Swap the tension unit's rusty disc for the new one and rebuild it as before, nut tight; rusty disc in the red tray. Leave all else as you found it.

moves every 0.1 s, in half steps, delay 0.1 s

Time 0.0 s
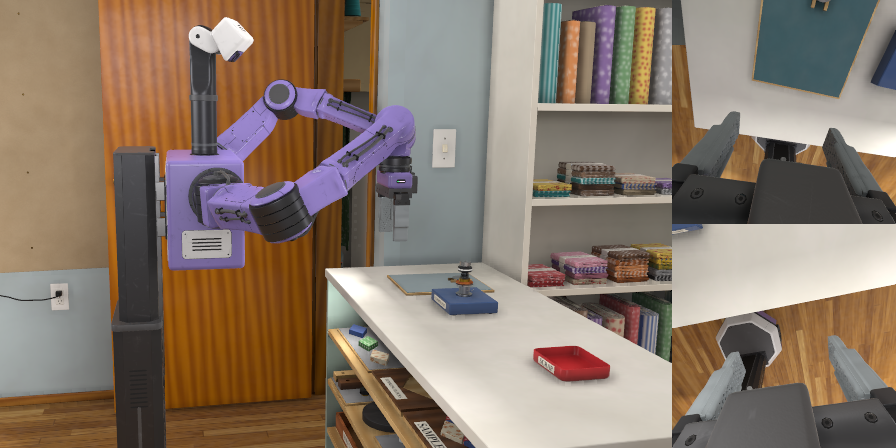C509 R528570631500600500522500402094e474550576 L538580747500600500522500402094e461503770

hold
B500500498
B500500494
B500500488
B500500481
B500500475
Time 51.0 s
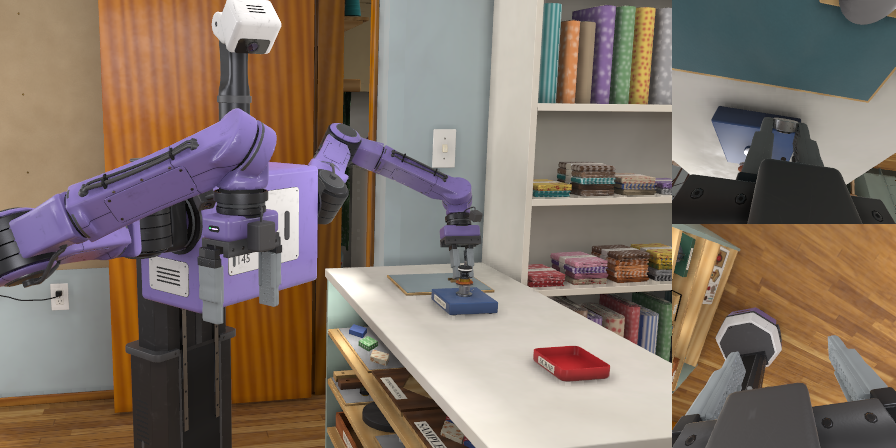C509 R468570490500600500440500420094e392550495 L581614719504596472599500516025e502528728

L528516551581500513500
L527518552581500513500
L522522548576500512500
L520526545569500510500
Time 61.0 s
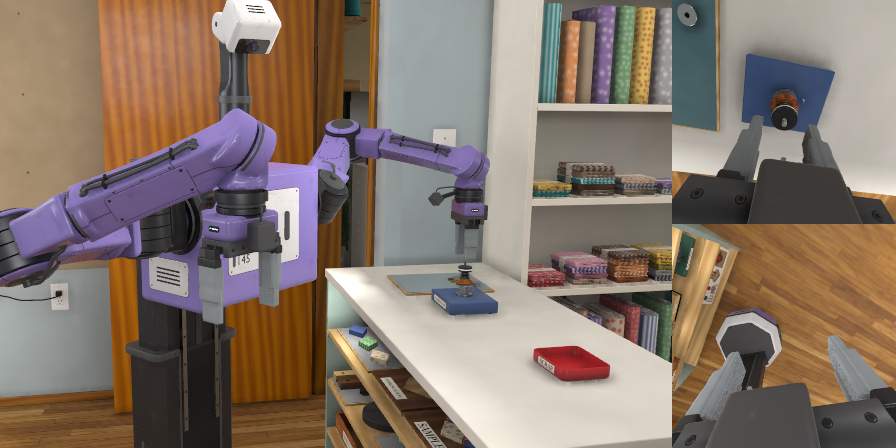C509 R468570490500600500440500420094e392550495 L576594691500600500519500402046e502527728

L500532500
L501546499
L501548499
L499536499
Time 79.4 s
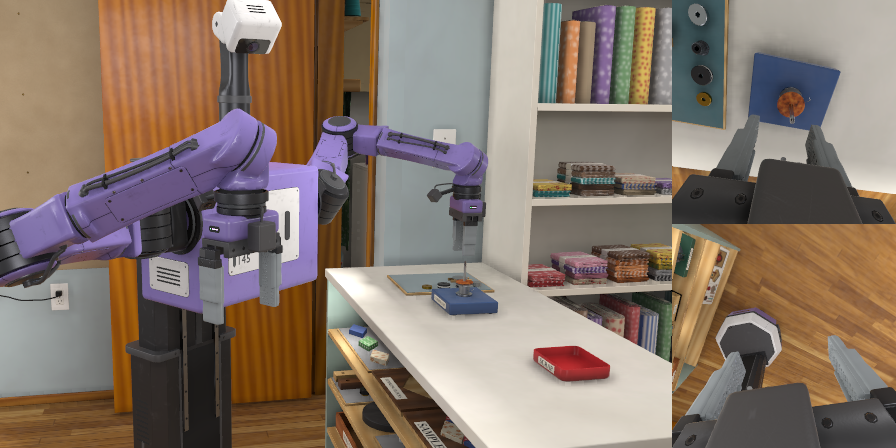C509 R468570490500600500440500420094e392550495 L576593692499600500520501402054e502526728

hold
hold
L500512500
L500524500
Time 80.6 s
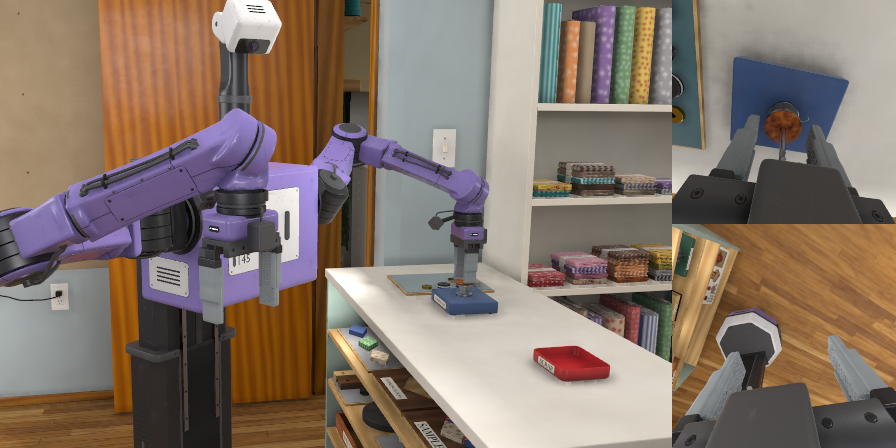C509 R468570490500600500440500420094e392550495 L576609691500600500520500402054e505530729

hold
L500500500500502500481
L500500500
hold
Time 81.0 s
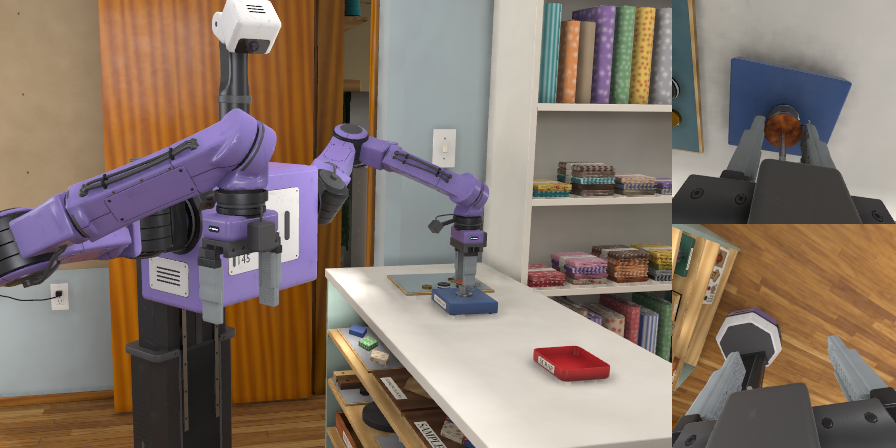C509 R468570490500600500440500420094e392550495 L576610691500600500519500402041e506530729

hold
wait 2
L500484500500498500490
L500466500
L500442500
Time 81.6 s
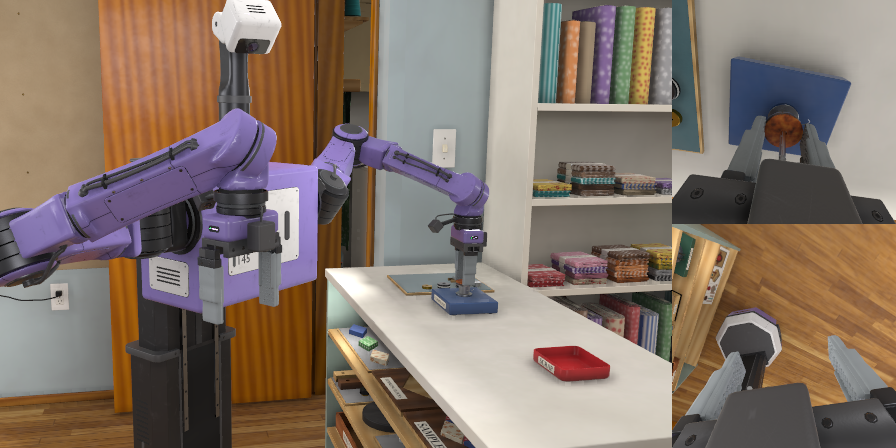C509 R468570490500600500440500420094e392550495 L577607691500600500520500402041e505530729

L499426499
L501414496
L504414484
L516432451
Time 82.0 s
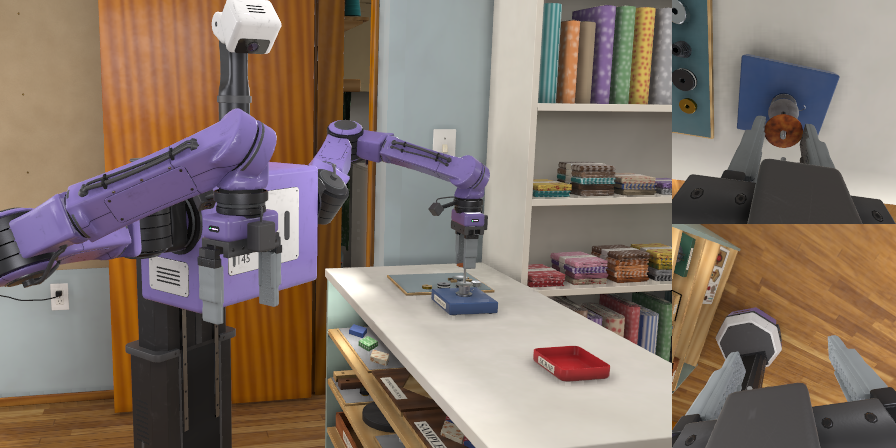C509 R468570490500600500440500420094e392550495 L576596691500600500520501402041e503527728

L527454411
L537480381500500500500e593524483
L542496366e613560483
L543506362e627598478
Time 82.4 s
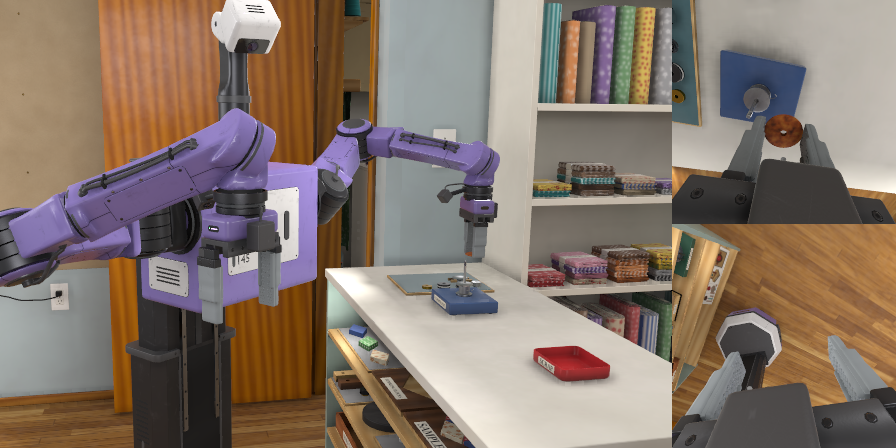C509 R468570490500600500440500420094e392550495 L581590675499600501520501402041e515529725

L543510362499498499500e634630465
L544510360e636642444
L546508359e633636421
Re501500501 L546508356e621610400
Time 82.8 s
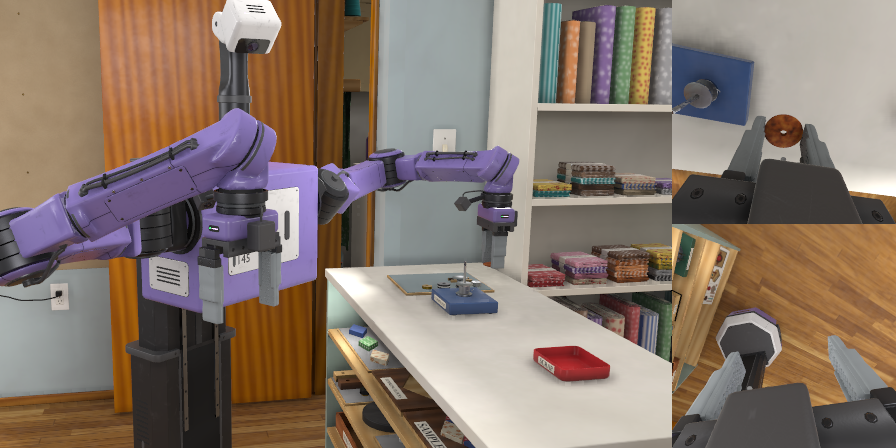C509 R468570490500600500440500420094e392550495 L588592654499600500521500402041e536550718

L544508355e608580387
L543508353e594544382
L543508356
L543508356500498497500
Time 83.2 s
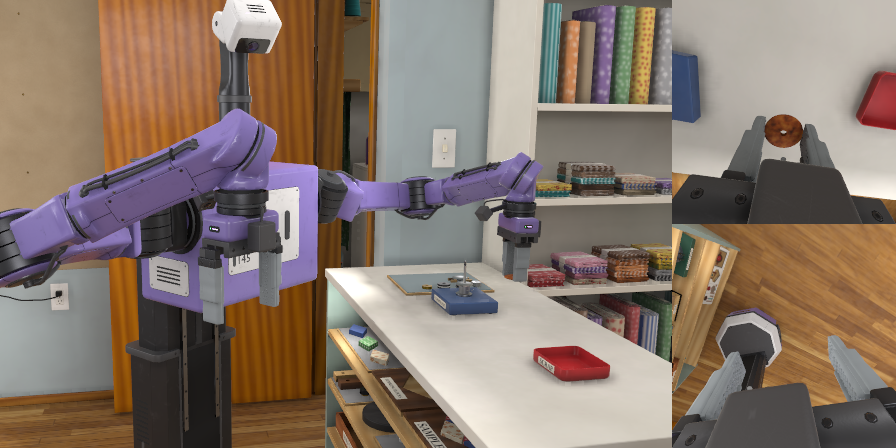C509 R468570490500600500440500420094e392550495 L595594631499600500521500402041e552560700

L543510359
L542516360e549520364
L543524362e536524363
L540542367
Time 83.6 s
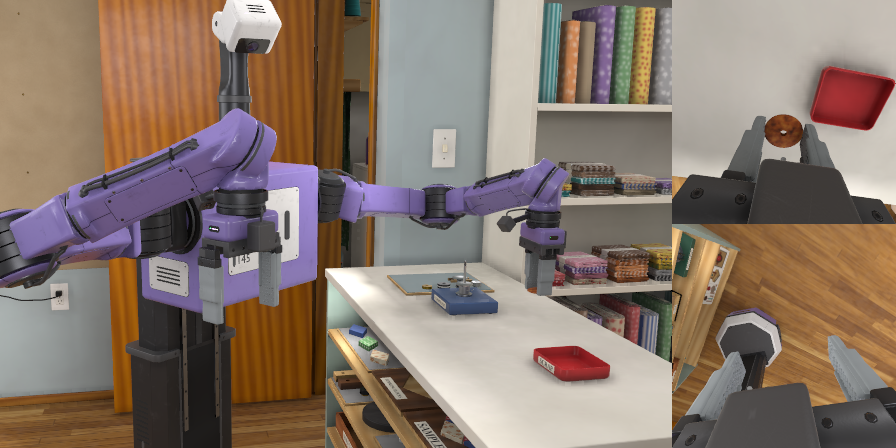C509 R468570490500600500440500420094e392551495 L601596609499600500522500402041e560563678

L539558377
L531582398
L523596424e495542421
L514592455e490544453
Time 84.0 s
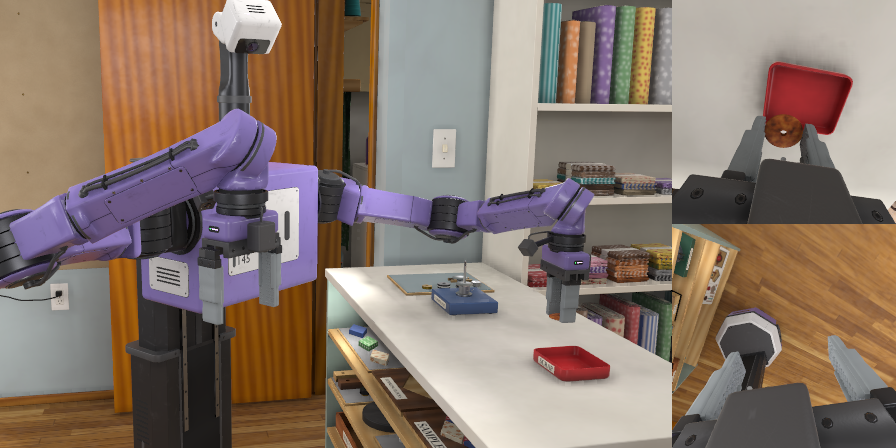C509 R468570490500600500440500420094e392551495 L606606591499600501522501402041e561567660

L509576480
L504548496
L501526501
hold
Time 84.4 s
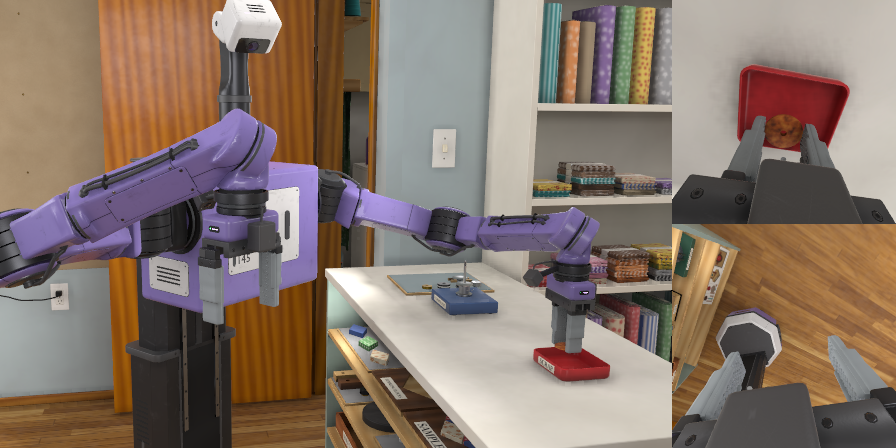C509 R468570490500600500440500420094e392550495 L607616589500600500522500402041e560572657

hold
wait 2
L499510501
L497520500
L497534500
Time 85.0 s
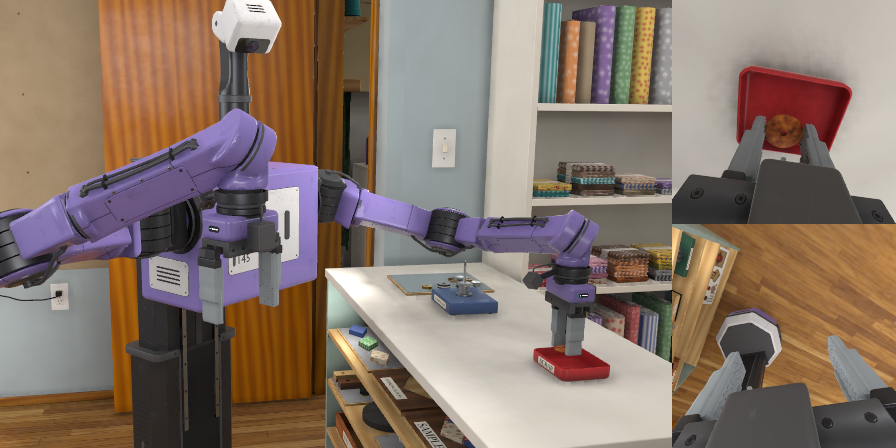C509 R468570490500600500440500420094e392550495 L607616589500600500522500402041e560572658

L499540499
L499540499
L500532500
hold
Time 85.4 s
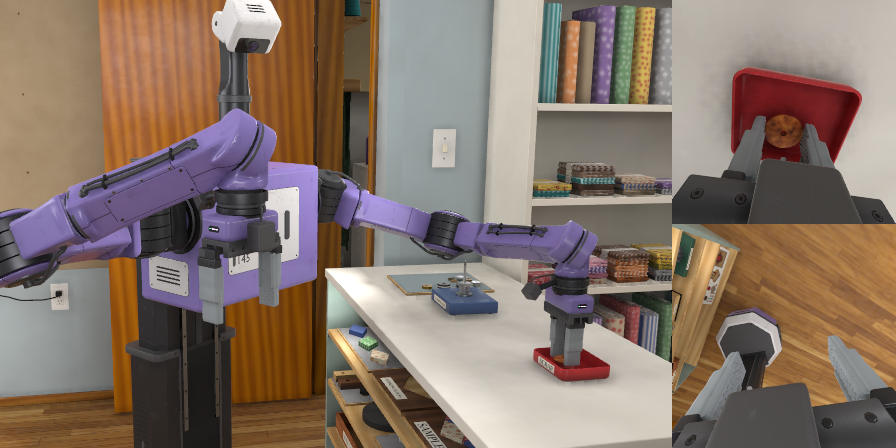C509 R468570490500600500440500420094e392550495 L607622589500600500522500402041e560574658

hold
hold
hold
L500500500500500500513
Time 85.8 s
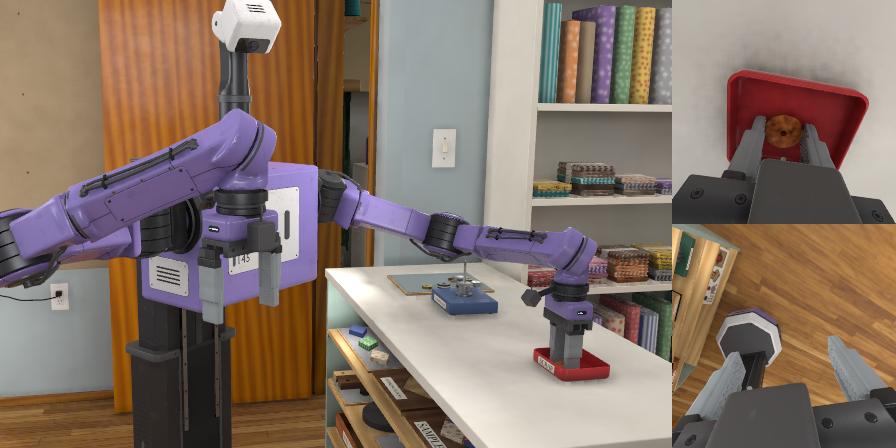C509 R468570490500600500440500420094e392550495 L607624589500600500522500402041e559575658

hold
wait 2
L500498500
L500484500e500502497
L499464501
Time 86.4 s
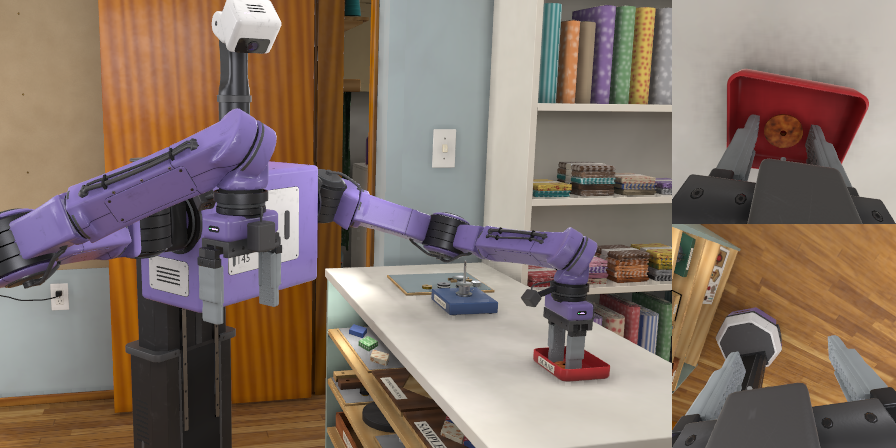C509 R468570490500600500440500420094e392550495 L607624589500600500522500402054e559575658

L497432506
L496404516
L494388540e511454537
L488388568e508456562
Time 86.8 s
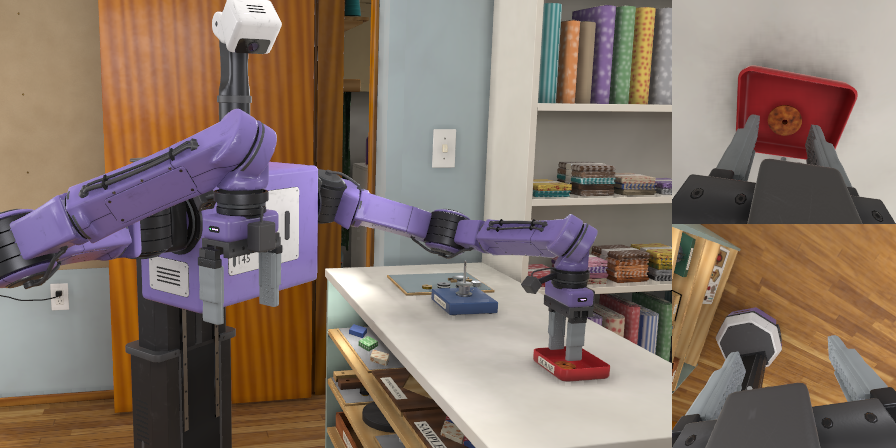C509 R468570490500600500440500420094e392551495 L607614590500600500522500402054e561570660

L484402598
L481420620
L478442634
L477458641
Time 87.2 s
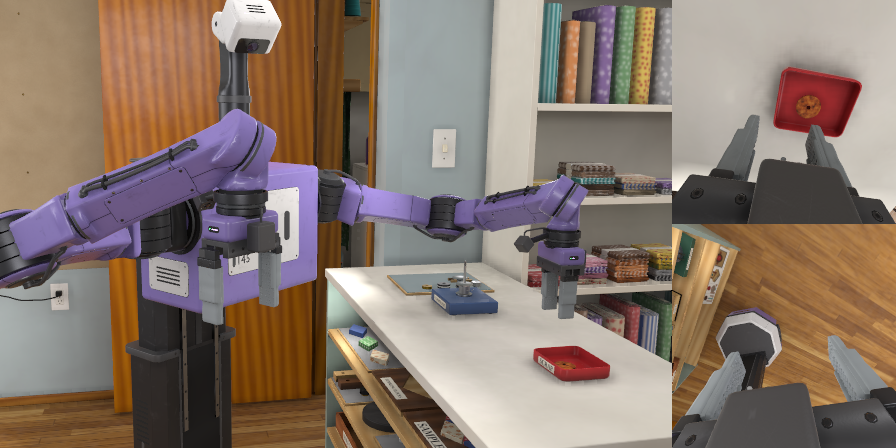C509 R468570490500600500440500420094e392551495 L605598604501600499522499402054e560564676

L475472646
L475478648
L474486650
L474492650
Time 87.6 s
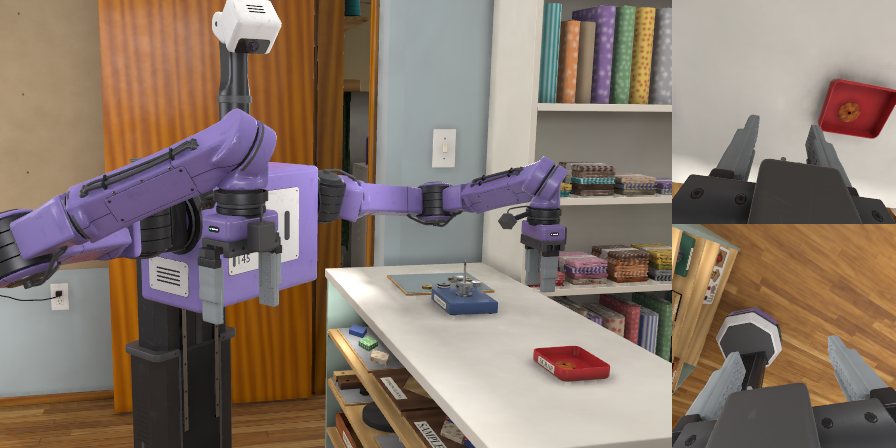C509 R468570490500600500440500420094e392551495 L602593627501600499522499402054e554559696

L474496650
L475498651501502501500
L475500651
L474500650
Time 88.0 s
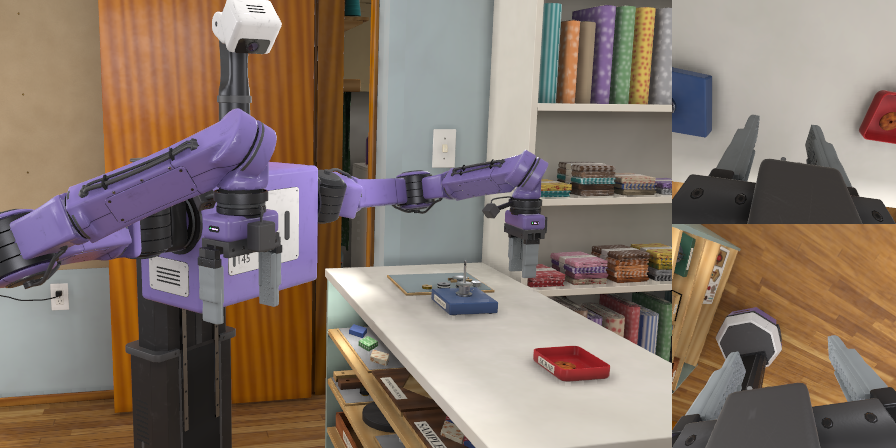C509 R468570490500600500440500420094e392551495 L598593650501600500521499402054e541554714

L475500648
L475500648
L475500648e408466552
L475500648e406466545
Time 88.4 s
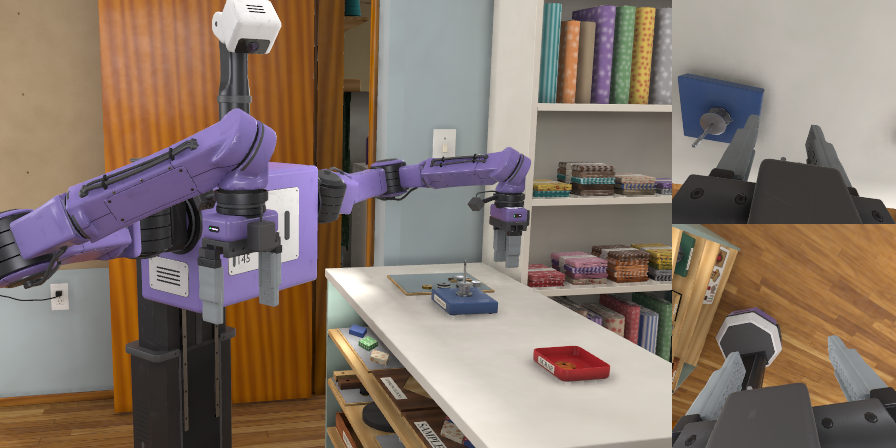C509 R468570490500600500440500420094e392551495 L594593676500600500521500402054e526548725

L475500648e411476538
L475500648e419480529
L475498648e428490524
L475500648501502501500
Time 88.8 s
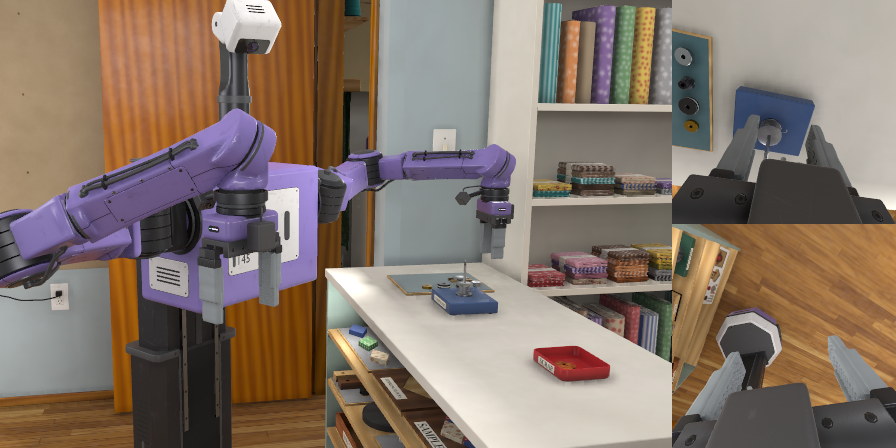C509 R468570490500600500440500420094e392551495 L591593697500600500521500402054e512545730

L475504648
L475510648
L475520646
L475532643
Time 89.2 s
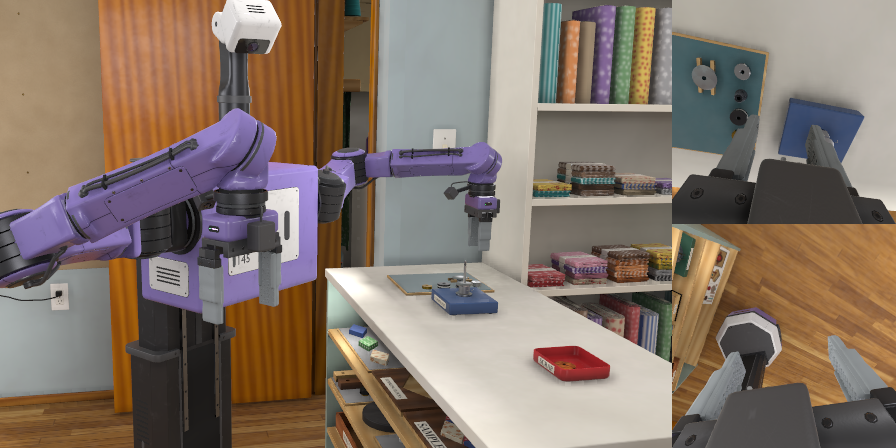C509 R468570490500600500440500420094e392551495 L587594720500600500520500402054e504545733

L477550636
L480568624
L484588603
L488600576e494538503
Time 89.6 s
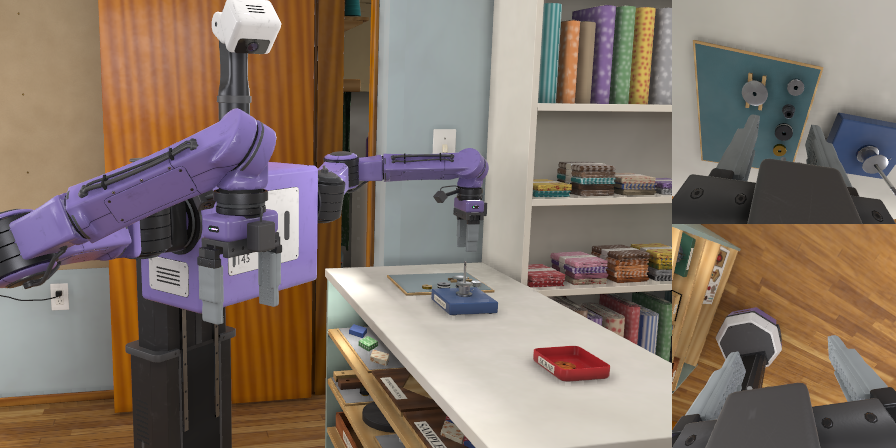C509 R468570490500600500440500420094e392551495 L584601741500600500520500402054e501549734

L493594547e496536501
L496576524
L499546510
hold
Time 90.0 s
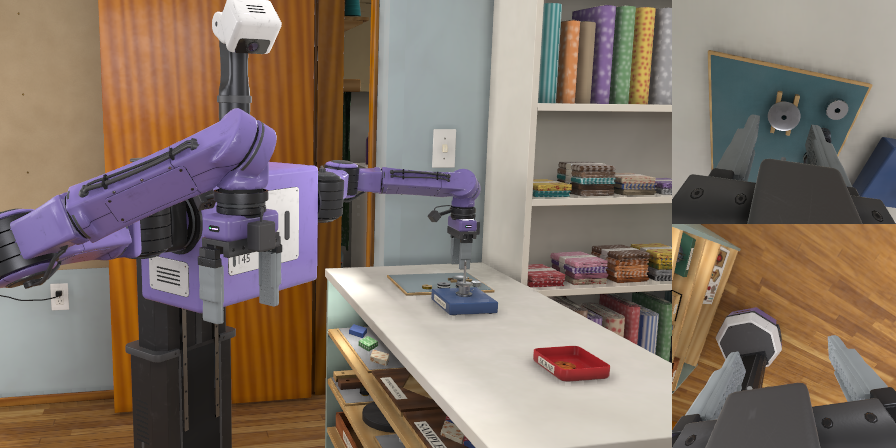C509 R468570490500600500440500420094e392551495 L583616749500600500520500402054e501554734

hold
hold
hold
L501508496
L503516494
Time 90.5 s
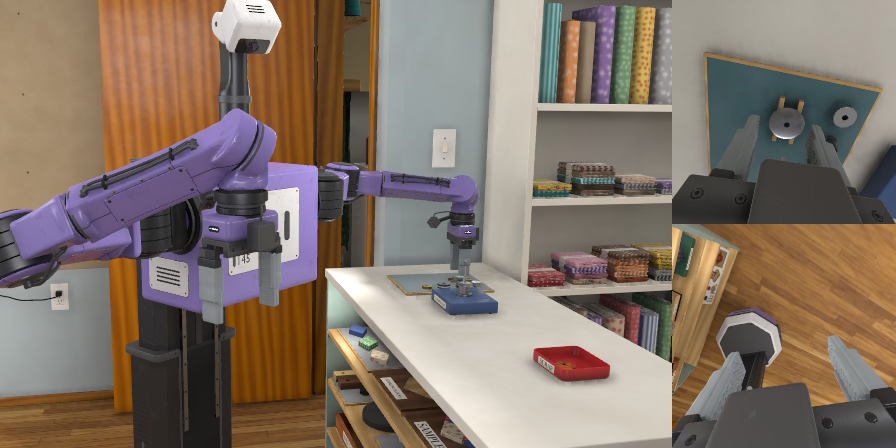C509 R468570490500600500440500420094e392551495 L583617749500600500520500402054e501554734

L503522494
L501524496
L501518499
hold
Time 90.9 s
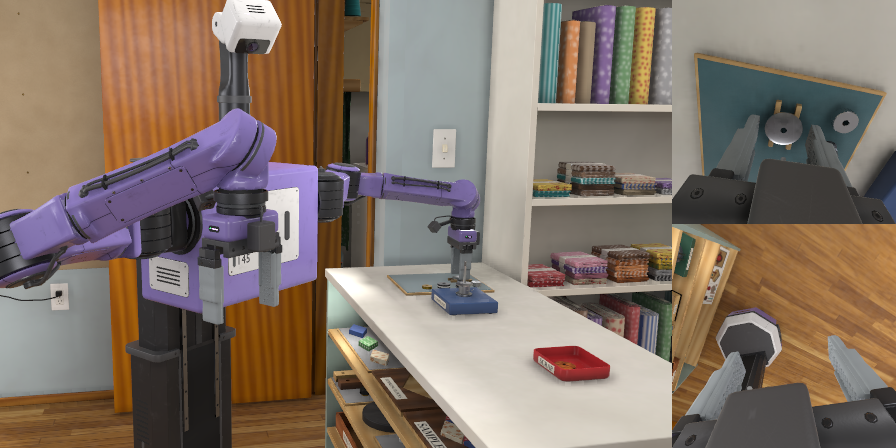C509 R468570490500600500440500420094e392551495 L583621749500600500520500402054e501555734

L500504500
L500502500500502500478
hold
hold
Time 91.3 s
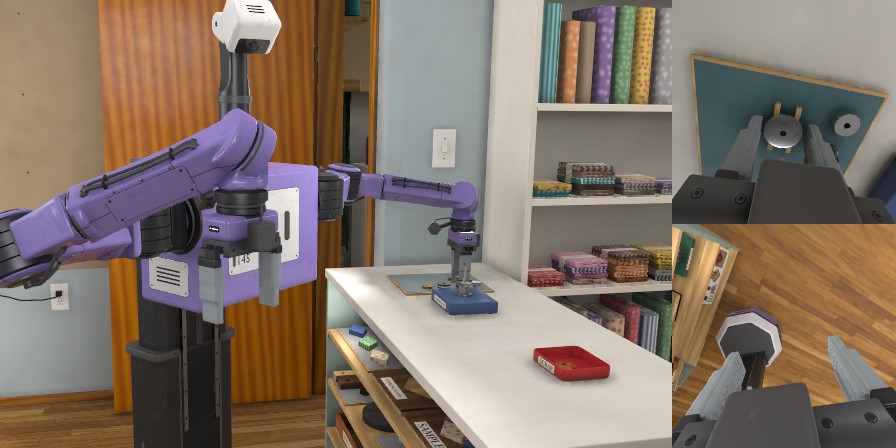C509 R468570490500600500440500420094e392551495 L583621749500600500520500402041e502555734

hold
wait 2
L500484500
L500464500
L499430499
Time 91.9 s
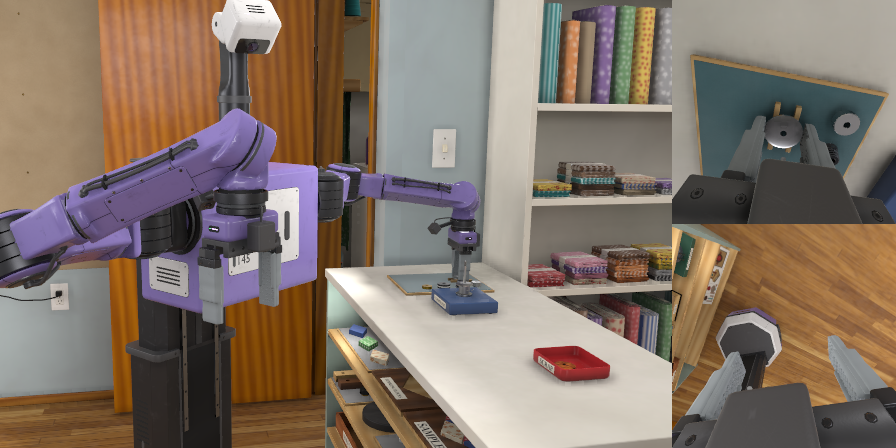C509 R468570490500600500440500420094e392551495 L583619749500600500519500402041e501554734

L497400494
L497374486
L497362477e499464499
L496362459
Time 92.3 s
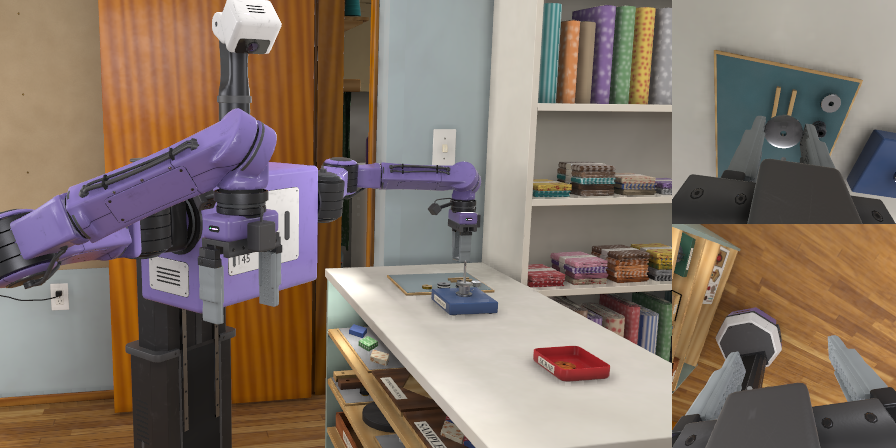C509 R468570490500600500440500420094e392551495 L583602747500600500519500402041e500549734

L493372439
L490396411
L488422385
L485454366
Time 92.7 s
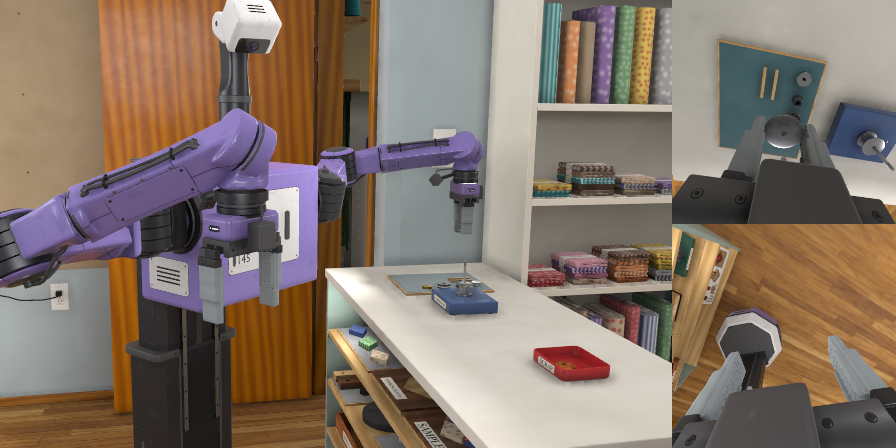C509 R468570490500600500440500420094e392550495 L582585736500600501519501402041e499543733

L484478356e493474496
L482494351e501482496
L482500351e510486496
L482500354e517484494
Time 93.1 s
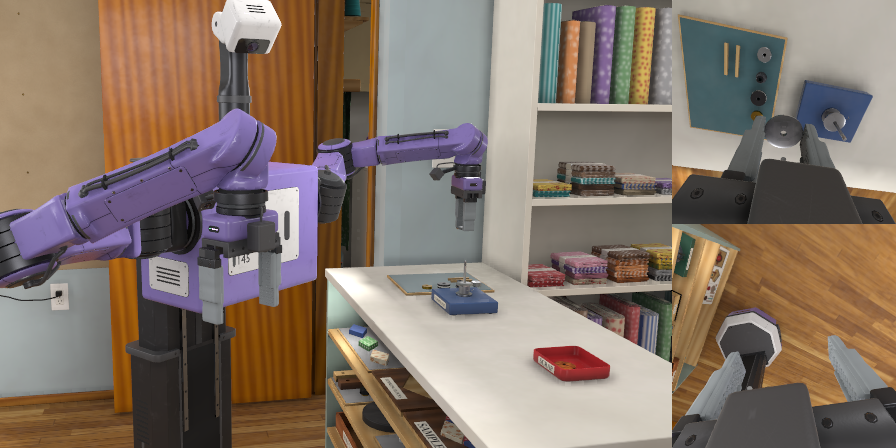C509 R468570490500600500440500420094e392551495 L579582713500600501519501402041e498539732

L485500363e525488494
L486502387
L489502415
L495502449
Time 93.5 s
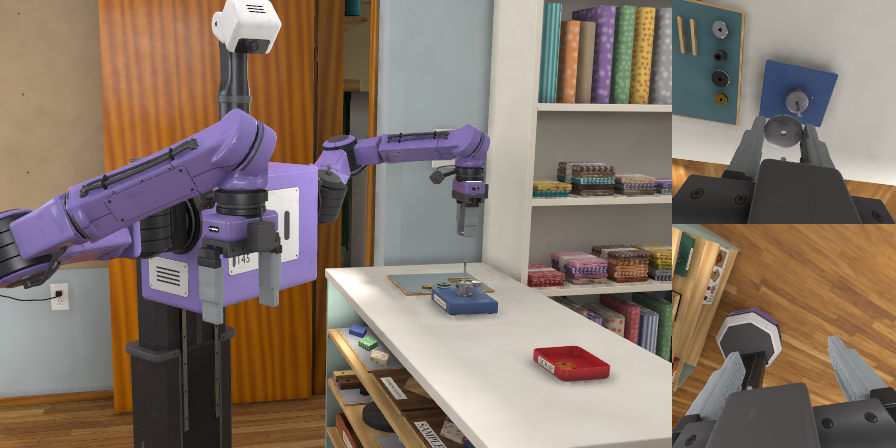C509 R468570490500600500440500420094e392551495 L577582693500600501519501402041e502537731

hold
L499500490
hold
hold
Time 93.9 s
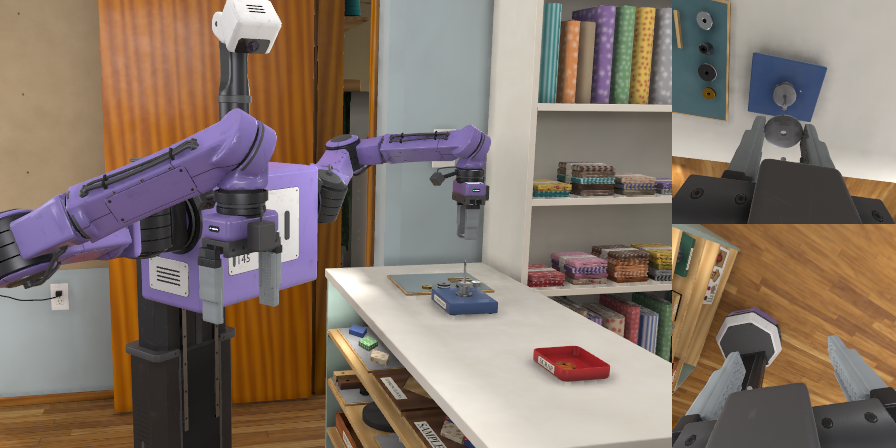C509 R468570490500600500440500420094e392551495 L576582691500600500519500402041e503537731

hold
L500516500
L500532500
L500556500
L501568501
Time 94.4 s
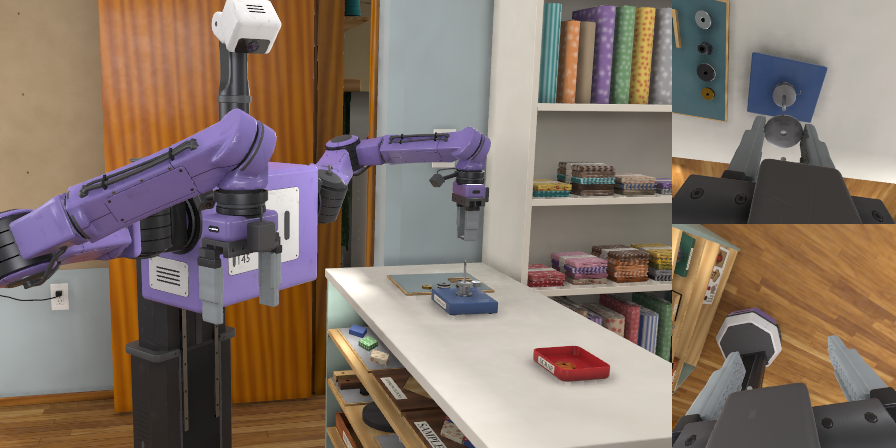C509 R468570490500600500440500420094e392551495 L576585691500600500519500402041e503538731

L500566500
L500554500
L500540500
L500530500499502499500
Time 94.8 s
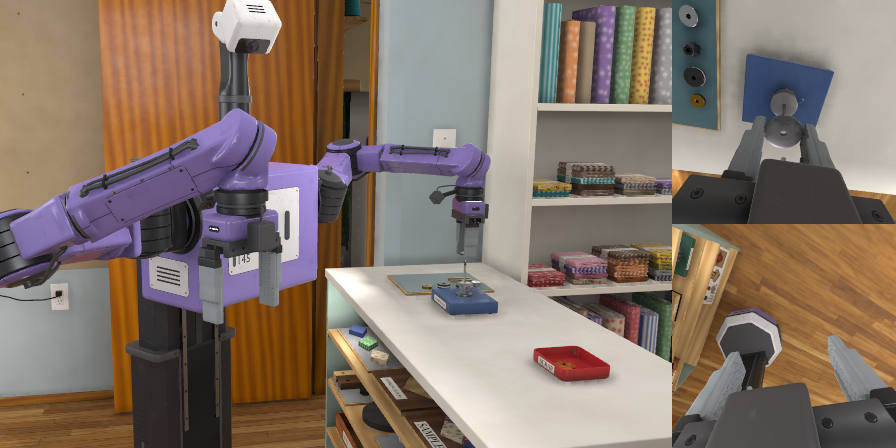C509 R468570490500600500440500420094e392551495 L576595691500600500519500402041e503540732

L500526500499514499500
L500524500500530500500
L499524501500542500500
L500524500500548500500
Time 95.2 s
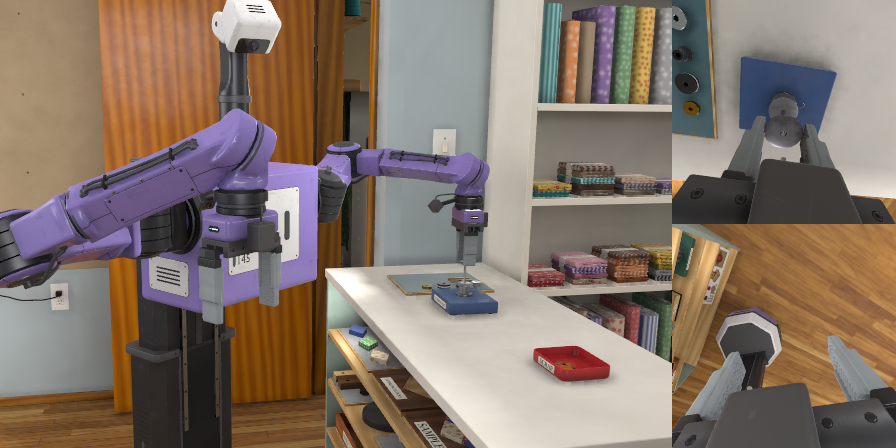C509 R468570490500600500440500420094e392551495 L576599691500600500511500401041e503542732

L499536499500550500500
L499546499500552500500
L499552499500552500500
L500548500500548500500
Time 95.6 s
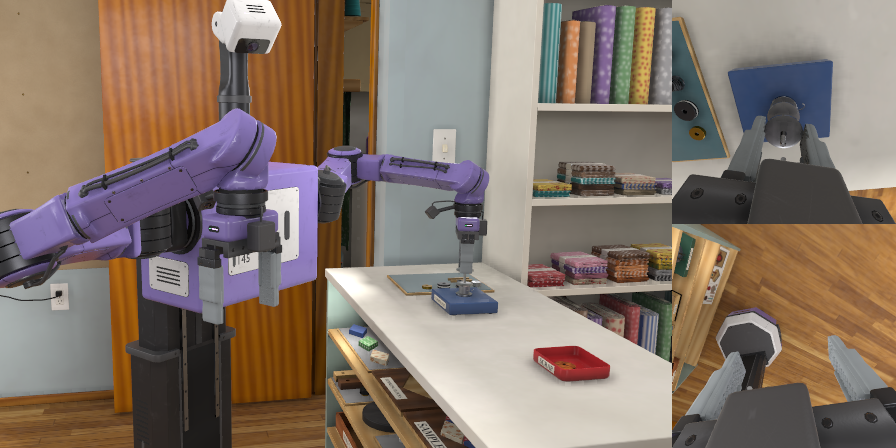C509 R468570490500600500440500420094e392551495 L576605691500600500483500401041e504545733

L500532500500536500500
hold
L500506500
hold
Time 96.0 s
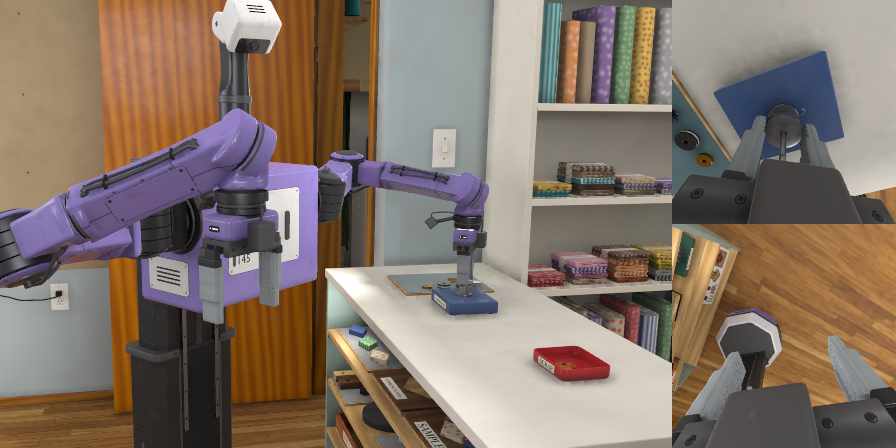C509 R468570490500600500440500420094e392551495 L576610691500600500465500406041e504547733

hold
hold
L500500500500500500513
hold
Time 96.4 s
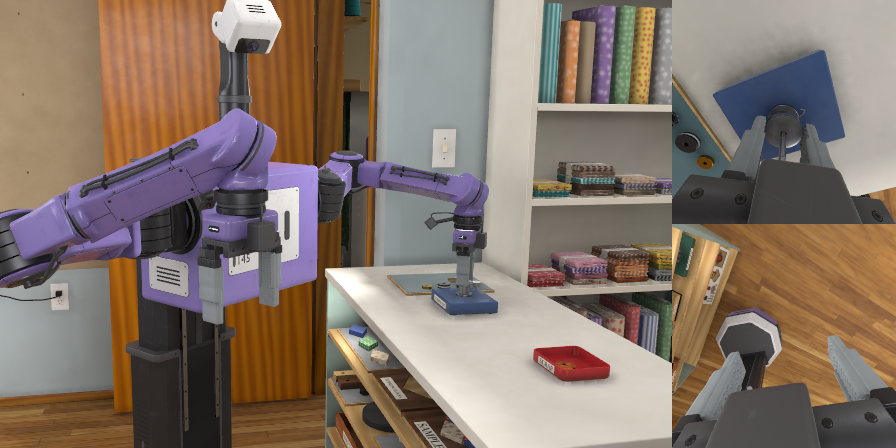C509 R468570490500600500440500420094e392551495 L576610691500600500465500406054e504547733

hold
hold
L500492500
L500478500
L499454501
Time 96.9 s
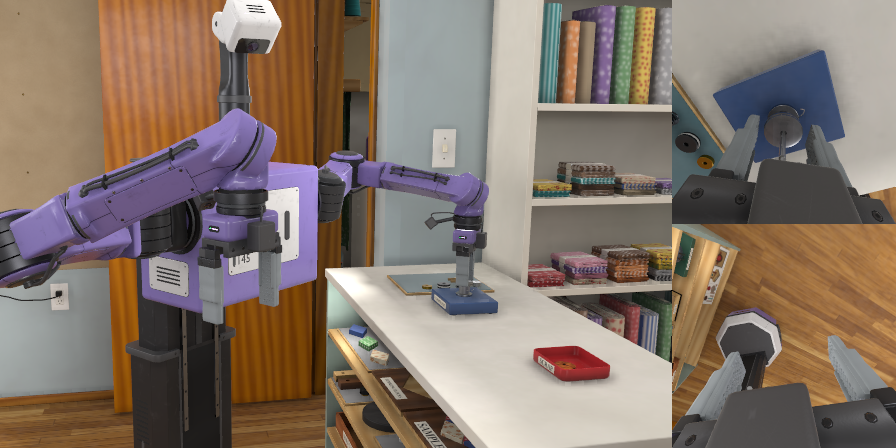C509 R468570490500600500440500420094e392551495 L576609691500600500465500406054e504547733

L500428500
L496414510500496500500
L487412527500488500500
L473432552500478500495
